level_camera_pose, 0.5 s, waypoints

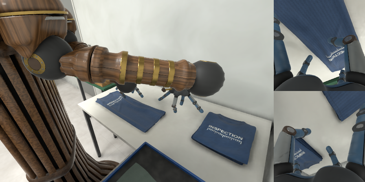R 241 551 771, -1 100 -2, 60 2 80, 84, tips 0 -52 179, 144 0 159, 0 52 179, -146 0 157. L -119 575 1048, -1 100 -1, -60 -2 -80, 85, tips 0 52 179, 146 0 158, 0 -52 179, -146 0 158. Base. Camera 694, -4 47 88, 100 8 0
R560638443499600498560502580084t500500500i500500500m500500500r500500500 L470644512499600499440498420085t500500500i500500500m500500500r500500500 B500500500

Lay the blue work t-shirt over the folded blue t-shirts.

R530639479500600500533500594085i503500498m500499500 L454648496500600500468500405085
